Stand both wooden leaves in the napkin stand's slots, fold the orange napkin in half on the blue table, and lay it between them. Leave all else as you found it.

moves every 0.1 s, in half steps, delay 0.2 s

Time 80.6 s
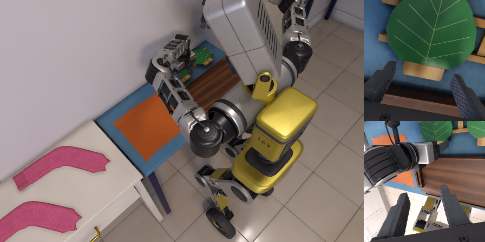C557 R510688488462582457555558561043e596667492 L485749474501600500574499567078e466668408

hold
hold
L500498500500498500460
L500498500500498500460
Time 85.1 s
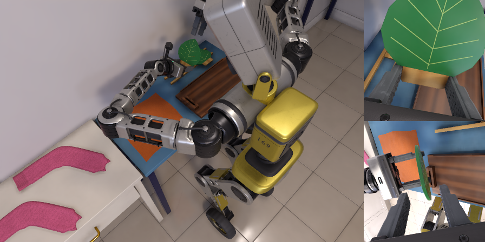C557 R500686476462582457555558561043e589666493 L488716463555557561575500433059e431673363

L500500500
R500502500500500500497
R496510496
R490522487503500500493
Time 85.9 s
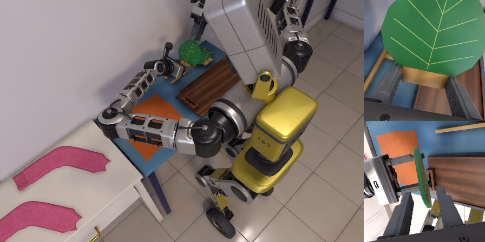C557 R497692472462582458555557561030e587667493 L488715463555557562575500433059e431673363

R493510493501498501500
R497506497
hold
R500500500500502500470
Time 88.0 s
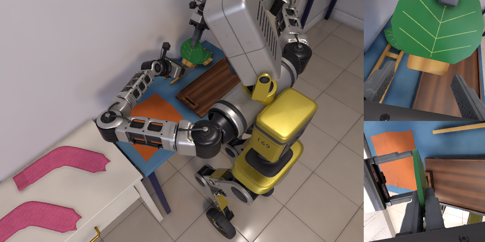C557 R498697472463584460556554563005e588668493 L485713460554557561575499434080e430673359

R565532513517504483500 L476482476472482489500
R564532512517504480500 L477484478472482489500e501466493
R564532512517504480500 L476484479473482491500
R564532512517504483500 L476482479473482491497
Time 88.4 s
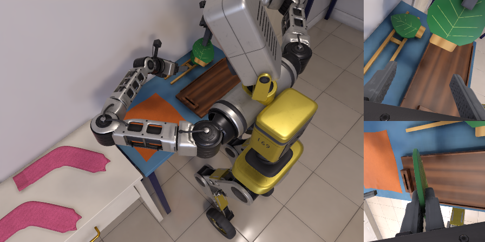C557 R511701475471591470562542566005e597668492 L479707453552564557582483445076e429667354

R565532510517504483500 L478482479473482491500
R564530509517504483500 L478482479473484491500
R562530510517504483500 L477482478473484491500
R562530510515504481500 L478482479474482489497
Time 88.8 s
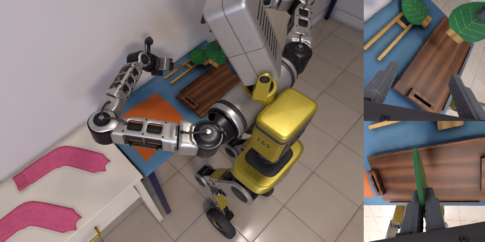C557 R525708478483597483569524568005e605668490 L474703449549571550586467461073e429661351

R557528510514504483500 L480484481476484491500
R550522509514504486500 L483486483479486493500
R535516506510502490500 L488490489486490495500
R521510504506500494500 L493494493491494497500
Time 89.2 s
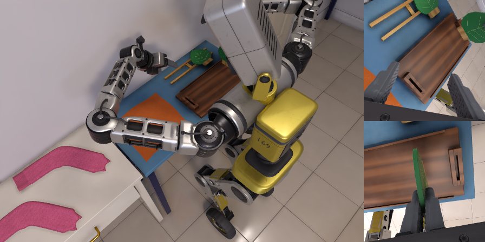C557 R538714480495600495573507568005e612669488 L469700444549576542587455480070e429658350

R510506501 L496498496496498499500
hold
hold
hold
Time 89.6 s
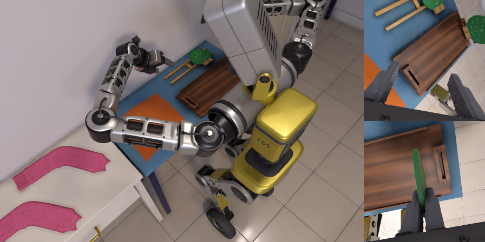C557 R543717481500600500574500568005e615670486 L467698442549578538587451488070e430656350

R506500508
R516500518
R527500529
R532502536
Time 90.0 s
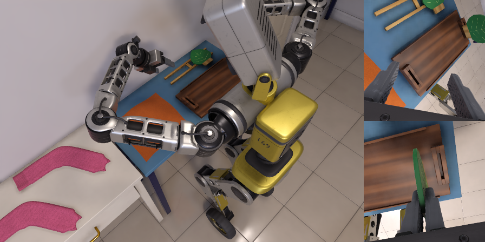C557 R544717482500600500574500568005e616670486 L467698442549578538587451488070e430656350

R525506529
R514510517
R507512507
R503514503
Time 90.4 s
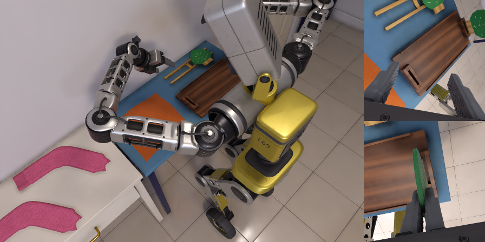C557 R550718488500600500574500568005e621670483 L467698442549578538587451488070e430656350

R501514501
R500514500
R500518500
R500522500
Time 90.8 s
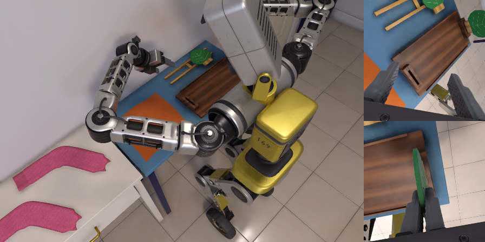C557 R551721489500600500574500568005e622671483 L467698442549578538587451488070e430656350

R500524500
R500520500
hold
R500502500
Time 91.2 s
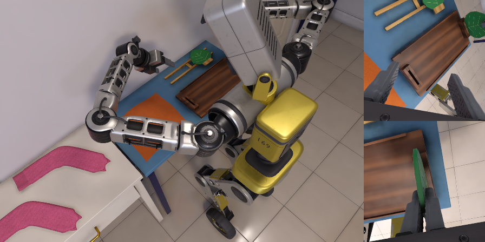C557 R551726489500600500574500568005e623672482 L467698442549578538587451488070e430656350

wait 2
R500502500500500500531
R500498500 L500500500500500500495
R500486500 L499498499499498499500
R499468501 L497496497496498499485
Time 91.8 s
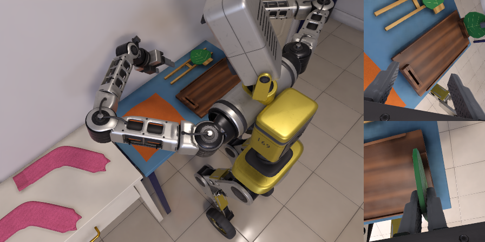C557 R551726489500600500574500568025e623672482 L467698442549578538587451488070e430656350

R497442500 L494492492494496497500e503488497
R490424502500500500509e485480507 L494490489491494497494
R458436512e452474524 L491488486487492496500
R424460524500500500511e419480538 L490488485486490495500
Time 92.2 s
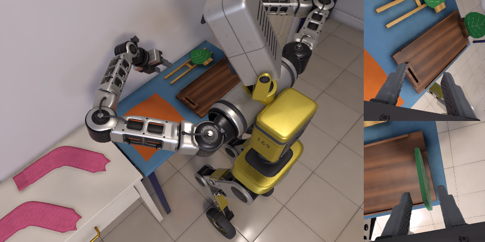C557 R550717489500600500574500568046e622671483 L466697441549579537586450492043e430655350

R403484532e400488540 L490488485486490495500
R397500532500500500512 L491486486487492496500
R397512532 L491488486486492495500
R402526530500500500509 L491486486486492495500
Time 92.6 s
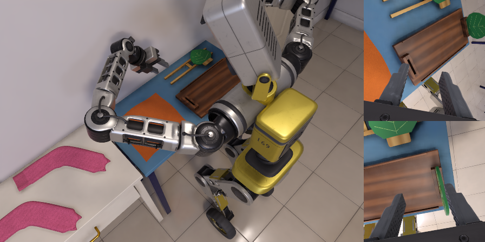C557 R534710494500600500574500568068e607667489 L464694438550581532585447503044e430653348

R428556523 L490484485486490495500
R459586514501500501505 L490484482484490493500
R483600506 L491486483484492493500
R494594503 L493488487487492496500
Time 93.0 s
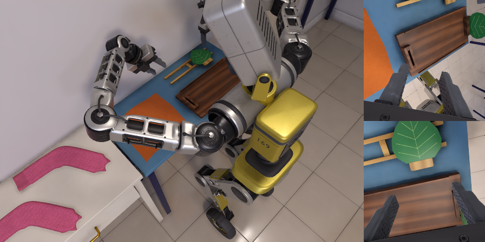C557 R516718500500600499574500567083e588668493 L462691435551582527581444515044e431651348

R501570501 L494492492491494497500
R503542500 L497494494
R500520500 L497498497499498499500
R500506500500500500503
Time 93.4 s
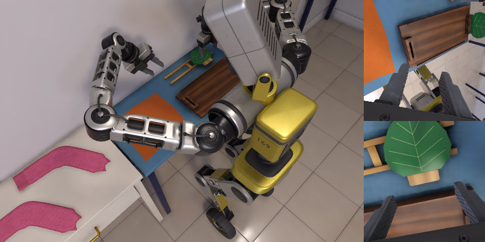C557 R515735500500600500574500567082e586676493 L461689432552582523579443523044e431650348

R500500500 L500500500
hold
hold
hold
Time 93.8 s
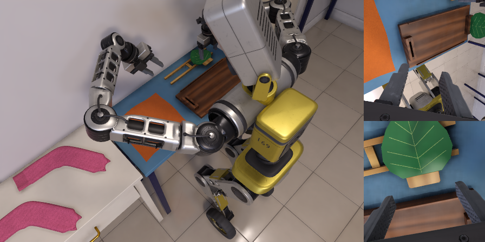C557 R514737500500600500574500567085e586677493 L461688432553582523578443524044e431650347

R500508500
R500520500500500500494
R500538500e494506500
R500552500500500500496
R500554500
R500548500
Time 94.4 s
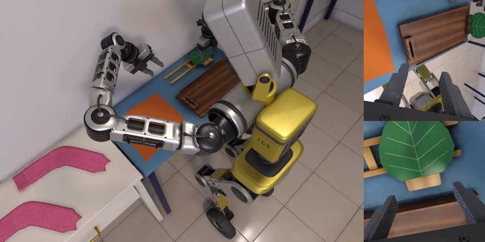C557 R514741500500600500574500567079e586678493 L461688432553582523578443524044e431650347

R500536500
R500526500
R500512500
R500504500
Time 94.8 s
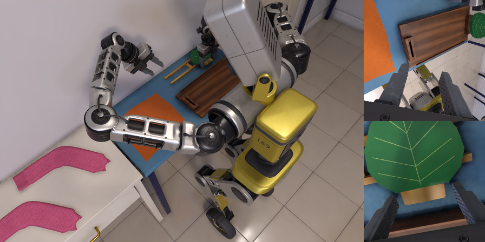C557 R514751500500600500574500567078e585681493 L461688432553582523578443524044e431650347

hold
R500500500500500500460
R500500500500500500460
R500500500500500500460
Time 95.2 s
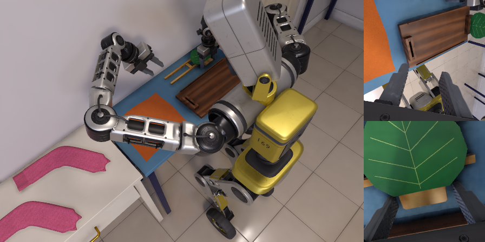C557 R514753500500600500574500567077e584682493 L461688432553582523578443524044e431650347

R500500500500500500490
R500500500500500500490
R500500500500500500490
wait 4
R500486500
R499470499
R496446493501496504500 L501500501
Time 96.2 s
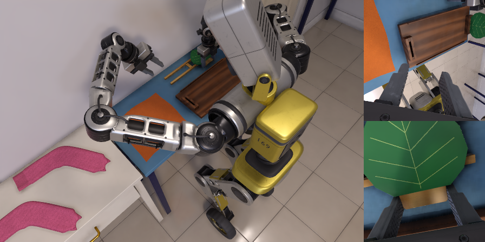C557 R514753500500600500574500567059e584682493 L461688432553582523578443524044e431650347

R490432485503490508500 L503500503
R482440472506482517500 L506498506
R477460461507474521500 L507498507
R474474458508472524500 L509498508
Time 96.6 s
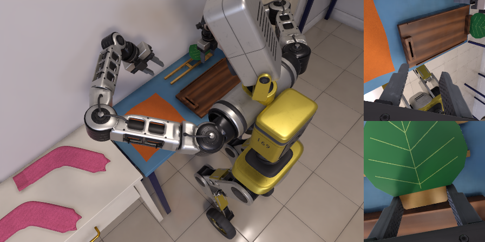C557 R513741498495600502570502571059e586678493 L461688432553582523578443524044e431650348

R472476457506472525500 L509498508
R475480457506474525500 L509498508
R475480457508472524500 L510498507
R474480455508472524500 L507498507e503490506
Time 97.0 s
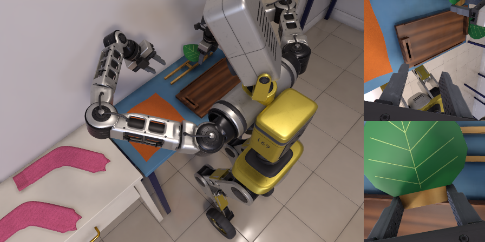C557 R507735488477597504553509584059e591677493 L463688434553582523578443524044e431650349

R474478455508472524500 L507498507
R475478454506474525500 L507496507
R475478454506474525500 L510498507
R475478454508472524500 L509498508
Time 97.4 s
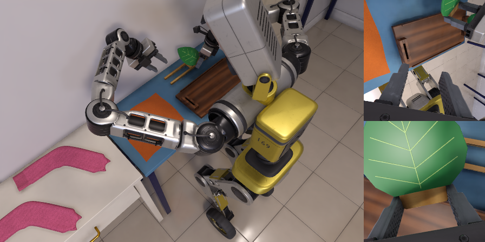C557 R502730479459591503532512594059e594678492 L464687436553582523578443524044e432648351

R475478454508472524500 L509498508
R475478454506472525500 L507498507
R475478454506472525500 L509498505
R476478452508472524500 L509498508
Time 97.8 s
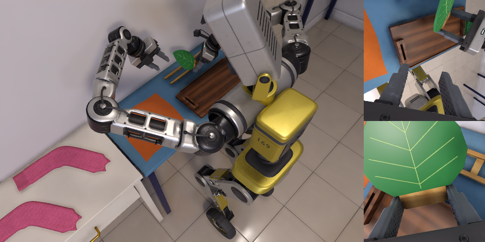C557 R496726469443582497510510599059e596679492 L466687437553582523578443524044e432648353

R476476452508472524500 L509498508
R476476452508474527500 L507498507
R476478452506474525500e496500501 L509498505
R479478455506474523500e489500500 L507498507
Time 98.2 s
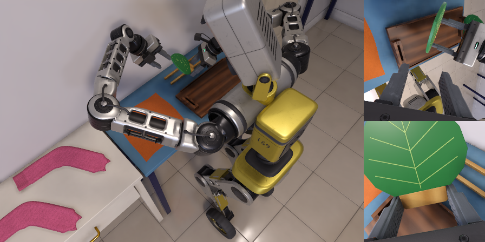C557 R491721458430571488488505599059e596681492 L468687439553582523578443524044e433647354

R482480461506478520500 L506498506
R488486472505484515500 L504498504
R493490482503490508500 L504498504
R496496490501494504500
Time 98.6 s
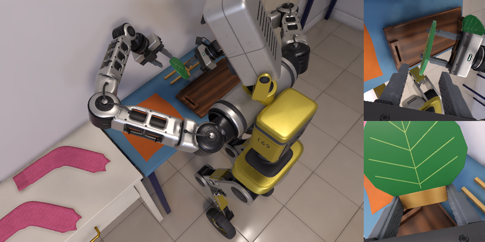C557 R487717449423559478471497596059e595682492 L470686440553582523578443524044e433647356

L500500500
hold
hold
L507510501500500500497
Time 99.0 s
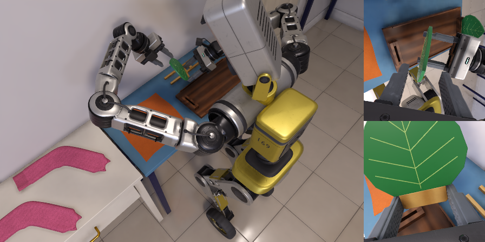C557 R486716447422557476467495594059e594682492 L470686441553582523578443524044e433647356

L514522505500500500489
L524538509499500501500
L531548511500500503497e502504516
L528542508
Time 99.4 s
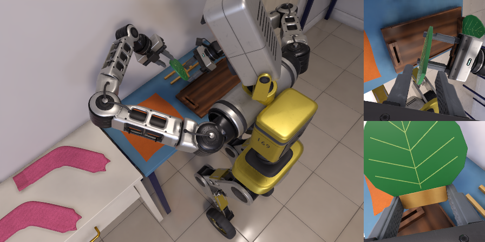C557 R486716448422557476467495594059e594682492 L472689441553582523578443524033e433647357

L520528505
L509514503
hold
hold
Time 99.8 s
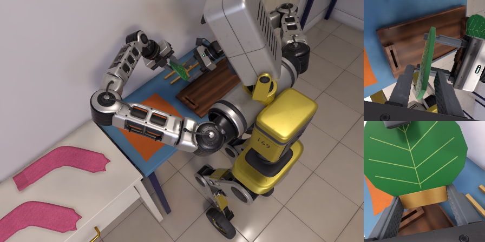C557 R486716448422557476467495594059e594682492 L477697443552582523579444524030e433649360

L500498500500500500470
hold
L500500500
hold
hold
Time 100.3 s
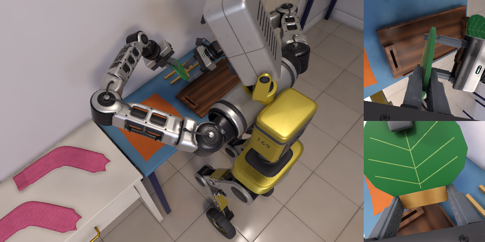C557 R486716448422557476467495594059e594682492 L477697443552582523579444524006e433649360

hold
R500500500500500500521
R500498500 L499500499
R510492504 L493496496
R523484508 L487492490499500501500
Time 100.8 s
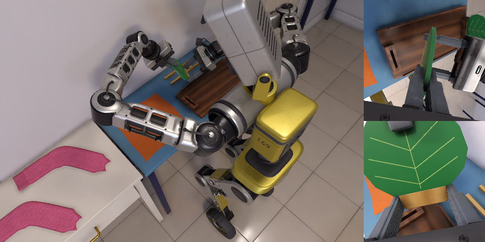C557 R486716448422557476467495594073e594682492 L477697443552582523579444524005e433649360

R534476516498508493500 L491496483495494509500
R542470526495516485497 L498508479492488514500
R539472529494522480500 L508522477488486519500
R532478531492526476500 L517532480483484520500
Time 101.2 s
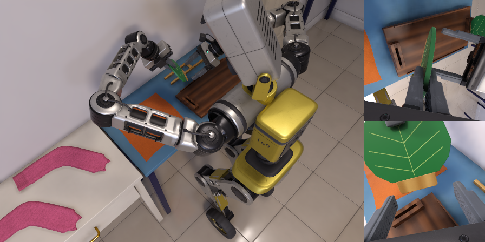C557 R492712450423560479471497596080e599679491 L476697440547585522581448528005e433648358

R527482529491528475500 L522536483482482522500
R526482531492528476496 L524534484485480522500e526458525
R526482531494528475500 L524534481485482522500
R526480531494528475500 L524536481483482523500
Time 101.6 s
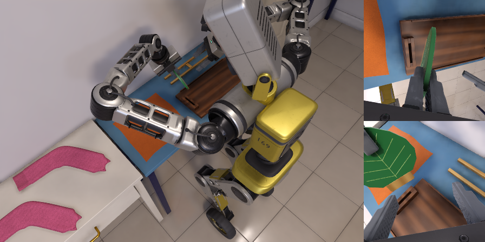C557 R499707457431572489490506599073e603674491 L479704436531594517583465544005e436642360

R526482528491528475500 L522536483483482523500
R526482528491528475500 L522534483485482522500
R526482525494526477500 L521530481486482520500
R523484522495522479497 L519528483488484519500
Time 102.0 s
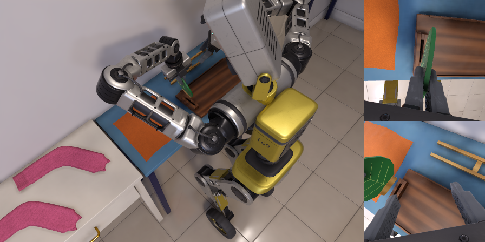C557 R504703463444583498513511598073e601669491 L484711432513599508580485558005e443634367

R517488517495516485500 L515520487490490513500
R509494511497510492500 L510512493493494507500
R503496506499506496500
hold
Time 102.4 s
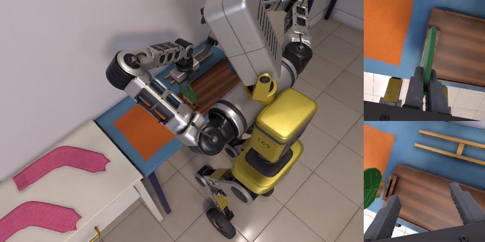C557 R509700468456590502529512595070e599665492 L488717429501600501575499566005e450629375

R500500500 L500500500500500500500
hold
L501500501
L503502508
L505504518e513500515
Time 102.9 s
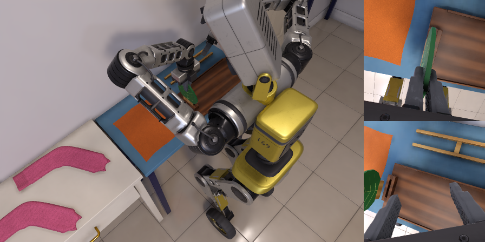C557 R509699468457590502531512594070e599665492 L488717429500600500574500567005e451629377

Re501494499 L505506518e512502517
L503510514
L502512507
L501514504
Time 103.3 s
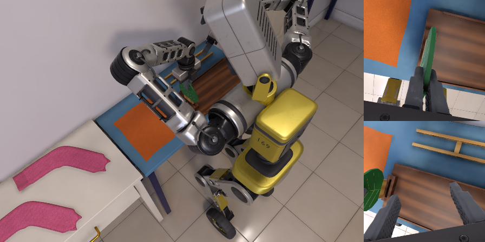C557 R509699468457590502531512594070e599664492 L489718432500600500574500567005e453629379

L501514501
L500516500
L500518500
L500522500
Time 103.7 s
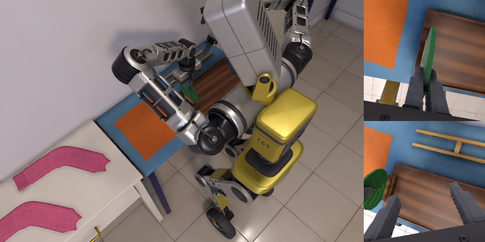C557 R509699468457590502531512594070e599664492 L489721433500600500574500567005e453631381

L500522500
L500520500
L500512500
hold
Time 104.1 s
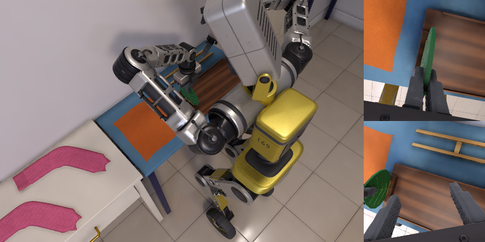C557 R509699468457590502531512594070e599664491 L489725433500600500574500567005e453633383

hold
L500502500500500500531
R500500500 L500500500
R500500500500504500500 L500492500
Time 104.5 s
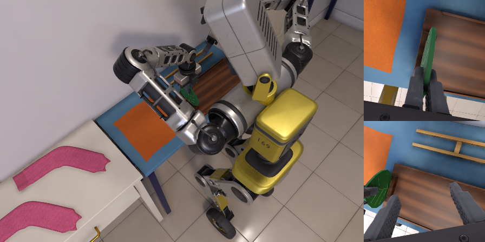C557 R509699468457590502531512594070e599664491 L489726433500600500574500567007e453633384

R500500500499510499500 L500480500
R500500500496518499500 L500462500e504480484
R501500501494528497500 L499448499e504474479
R500500500493532496500 L497442497500502500500e500476475
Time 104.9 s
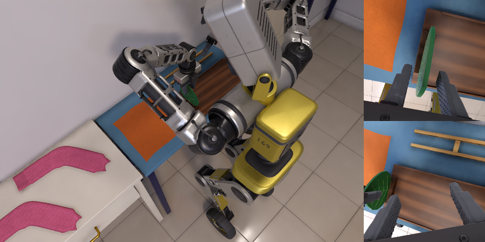C557 R509699468458591504536513592070e598664492 L489724433500600500574500567036e453633383

R496502496491534495500 L493446496500506500500
R487504490491536495500 L481460490500514500500
R480506483493536496500 L470476482500520500500
R471506478491536497500 L461488477500526500500
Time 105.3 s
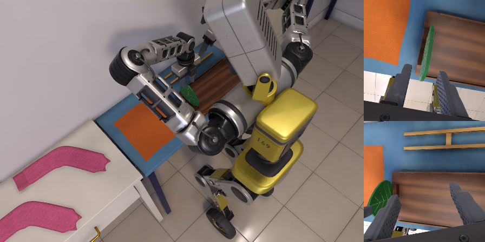C557 R509700468462592508558516580070e595662492 L488712432500600500576500564036e453628377

R467506474490538496500 L456496474500532500500
R468508472491538495500 L454502473497534500500
R467510471493536496500 L451502473499534501500e475512459
R468508472491536497500 L454500473500532500500
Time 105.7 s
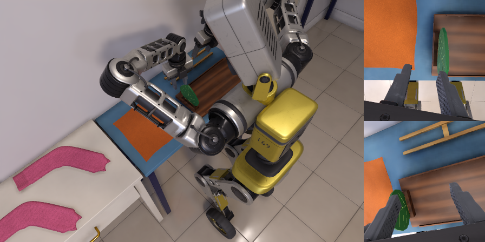C557 R502701463468594512578519560070e583660493 L480709427500600500588500547036e447629369

R467506471491536497500 L454500473500532500500
R467508471490536496500 L453502471499534501500
R467510471490536496500e442488483 L454502473500534500503
R468508472493536496500 L454500473500532500500
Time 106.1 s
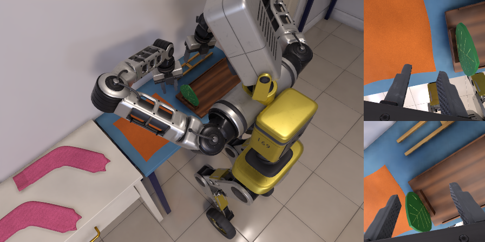C557 R495703456474596514592519536070e569658491 L469710421500600500597500524036e441633360

R467506471493536496500 L454500473500532500500
R467508471491536497500 L453500471499534501500
R467508471491536497500 L453500474499534501506e491514461
R467508471491536497500 L453500474500532500500e492514459
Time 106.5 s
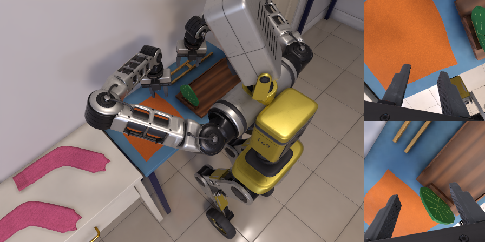C557 R488705450482597514598517508070e557656487 L459710415500600500600500499039e436637350

R467508471490536496500 L454500473500532500504e492518459
R468508469491536495500 L453502471500534500500e494520461
R468508469493536496500 L454502473500534500505
R465508470491536497500 L454500473499534501500
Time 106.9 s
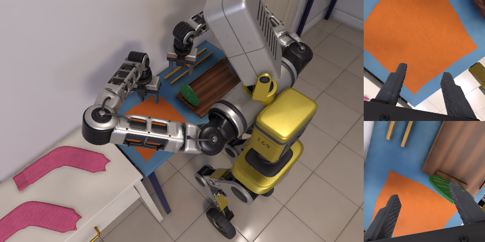C557 R481706444488599512597514480070e546656482 L449710409500600500597500474049e434641341

R465508470491534497500 L454500473499534501506
R465510470491534497500 L451502473500532500500
R467512468491536497500 L453504471500532500505
R468516469491536497500 L454510473500534500500
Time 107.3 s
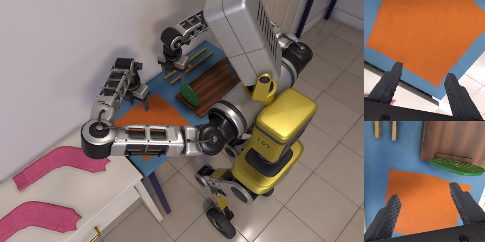C557 R474708437494599508588509454070e537657475 L439710403500600500587500450060e433646332

R467524471493536496500 L454518475500534500505
R467546471493534496500 L456538474499532501500e498522482
R470566474491530497500 L460560475499528501500e497526486
R483580486496518499500 L477578486500516500500e493538493
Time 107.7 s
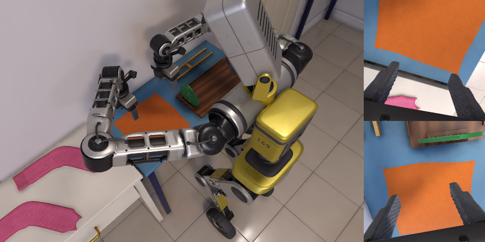C557 R466713430499600503573503431070e529660468 L429713397500600500572500431070e433651326

R494584494 L491584495
R500566500 L499564499
R500540500499500501500 L500540500
R500518500 L501518501501500501500
